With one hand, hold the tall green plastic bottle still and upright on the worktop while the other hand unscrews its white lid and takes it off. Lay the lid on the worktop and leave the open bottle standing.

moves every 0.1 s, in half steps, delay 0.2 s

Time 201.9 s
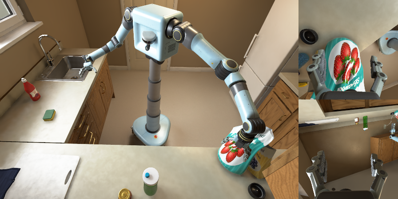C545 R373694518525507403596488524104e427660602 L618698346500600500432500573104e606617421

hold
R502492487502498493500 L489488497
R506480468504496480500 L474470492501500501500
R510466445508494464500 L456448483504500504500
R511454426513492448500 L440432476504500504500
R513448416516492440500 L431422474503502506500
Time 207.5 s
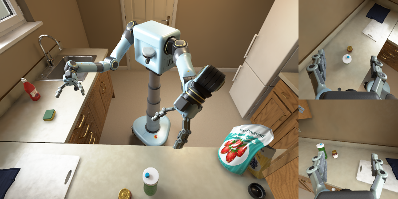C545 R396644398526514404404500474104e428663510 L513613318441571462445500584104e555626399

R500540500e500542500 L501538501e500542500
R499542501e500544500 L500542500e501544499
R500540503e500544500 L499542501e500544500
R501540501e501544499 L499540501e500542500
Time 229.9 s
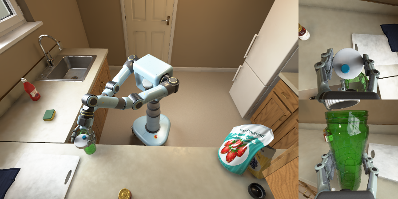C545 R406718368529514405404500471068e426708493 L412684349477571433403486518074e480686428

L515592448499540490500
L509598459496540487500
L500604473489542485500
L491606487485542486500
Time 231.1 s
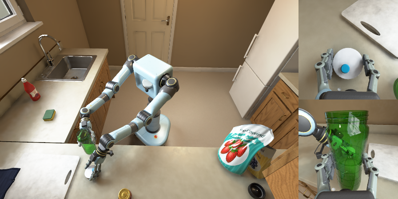C545 R406718368529514405404500471068e426708493 L412737332451570448435510576074e494718418

hold
hold
L500500500500500500500
hold
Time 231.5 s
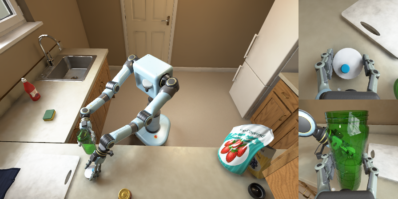C545 R406718368529513405404500471068e426709493 L412737332450569448435510576074e494718418

hold
hold
R500504500501500501534 L500500500500500500530
hold
L500500500
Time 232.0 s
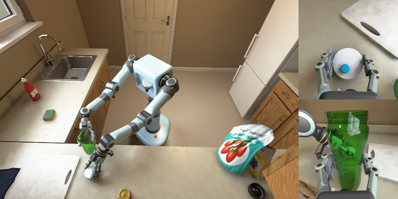C545 R406718368529513405404500471068e426709493 L412737332450569448435510576074e494718418

hold
hold
hold
R500498503 L503492503501500499500
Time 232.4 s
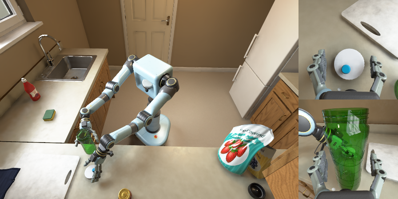C545 R406718368529514405404500471104e426708493 L412738332450569448435510576104e494718418

R500498508 L505476506502502496500
R496498517 L514454512502506496500
R491494529 L529436520505516493500
R488492543 L538424530509530492500
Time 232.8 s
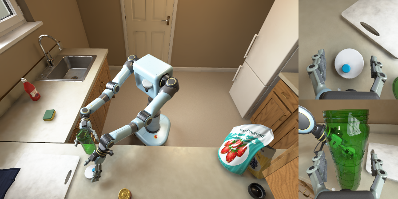C545 R406718369529514405404500471104e427711493 L412735332451570449436510576104e494717418

R486488556 L542426540509544495500
R482484567 L537434553507554499500
R480478577 L529440562504558502500
R479476575 L518438570503556506500
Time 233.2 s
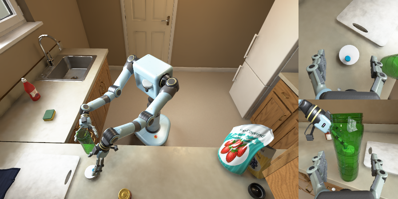C545 R403717377529515405404500471104e428725497 L420721338445575463453509588104e498715414

R482476564 L503440578507554507500
R488480546 L489444583508550506500
R496488522 L473448584508544503500
L456462577508534503500
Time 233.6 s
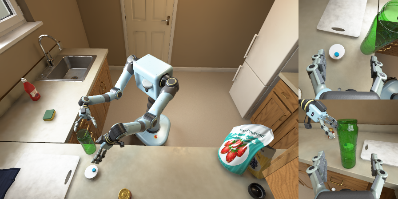C545 R398712393528515405404500471104e427736504 L423708353433573490491506599104e502713410

L434486562505522503500
L426508543503512500500
L429518526501506501500
L445518514
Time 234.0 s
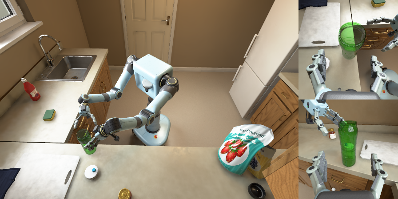C545 R398711396529514405404500471104e427737505 L414701369431572511516501599104e496706413

L463516507
L477510504500498500460
L491504502499498499460
L500498500499500501460
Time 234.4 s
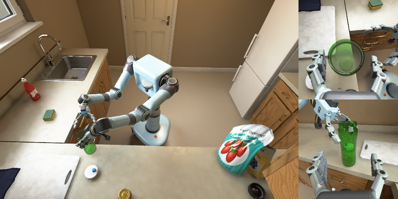C545 R397711396529514405404500471104e427737505 L401705373431571514520500598104e490701417

L500498500499500501460
L500500500
hold
hold
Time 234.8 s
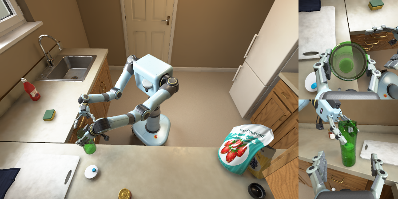C545 R397711396529514405404500471104e427737505 L400705373431572513520501598077e490700417

hold
hold
hold
L515492492500498500500
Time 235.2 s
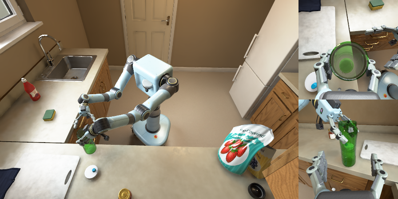C545 R397711396529514405404500471104e427737505 L400705373431572513519501598073e489700417

L529484482500494500500
L556480466500490500500
R501498501 L579482453500486500500
L591488445500484500500
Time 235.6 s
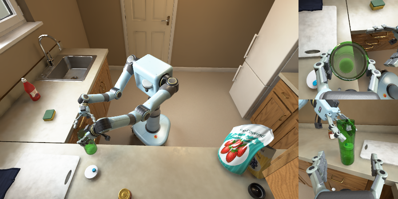C545 R397711396529514405404500471104e427737505 L403704371431572511517501599073e491701416

L592492444500484500500
L592494444500484500500
L594496445501484499500
L591496445501484499500
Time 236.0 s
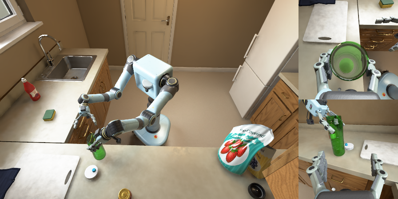C545 R397711396529514405404500471104e427737505 L421701360430571503505501600073e501708409

L591496445499484499500
L591498445499484499500
L592500444500484500500
L591500442500484500500
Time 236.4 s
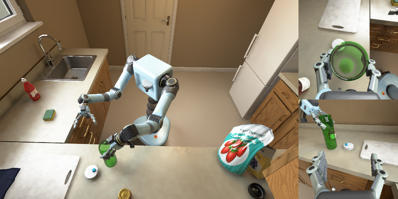C545 R397711396529514405404500471104e427737505 L441701347430572494493501600073e514711403

L591500445500484500500
L591502445500484500500
L591502445499482499500
L589502444499482499500
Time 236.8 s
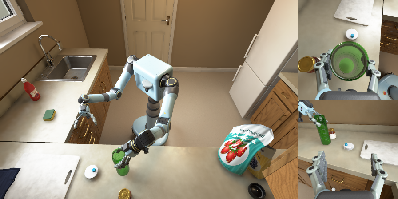C545 R397711396529514405404500471104e427737505 L461701335431571486481500598073e527711398

L589504444500482500500
L591506445500484500500
L589508447499484499500
L578510452499484499500
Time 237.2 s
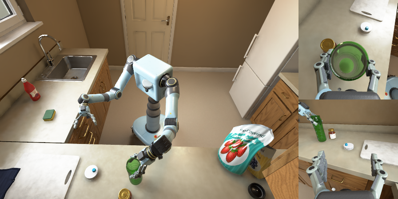C545 R397711396529514405404500471104e427737505 L480702322434572478468500595073e540709396

L562512461499488499500
L538512477500492500500
L519510491
L506506500499498499500
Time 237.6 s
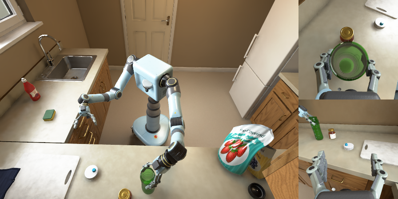C545 R397711396529514405404500471104e427737505 L497705311437572471459500591073e548706395

hold
hold
L500500500500500500500
hold
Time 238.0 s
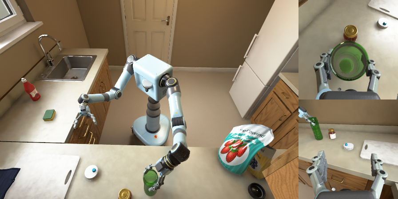C545 R397711396529514405404500471104e427737505 L500706310436571469457500590073e550706395

L500500500
hold
L501498501500500500500
hold
hold
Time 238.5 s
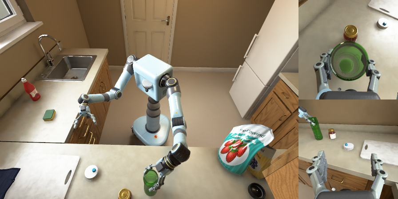C545 R397711396529514405404500471104e427737505 L500706310436571470457500590073e550706395

hold
L499498501500500500526
hold
hold
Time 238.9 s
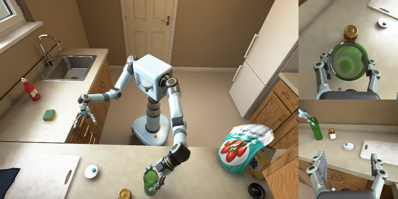C545 R397711396529514405404500471104e427737505 L500706310436571470457499590073e550706395

hold
hold
L511500506499500499500
L526502514499500496500
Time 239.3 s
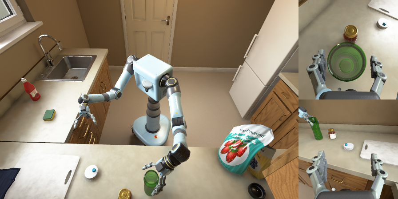C545 R397711396529514405404500471104e427737505 L500706310436571470457499590104e550706395

L548498524
L565488533
L574480538500502500500
L576474539
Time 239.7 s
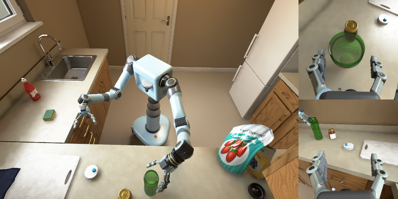C545 R397711396529514405404500471104e427737505 L507706314438572469456501590104e556709396

L567474536
L554478530
L534486520
hold
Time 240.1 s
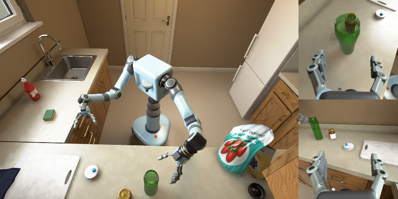C545 R397711396529514405404500471104e427737505 L523701321438571468456501590104e575708400

L503498503
hold
hold
hold
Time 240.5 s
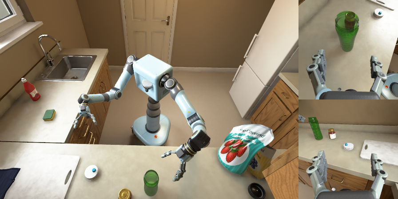C545 R397711396529514405404500471104e427737505 L525699322437571469456501590104e580707401

hold
L501498501
hold
hold
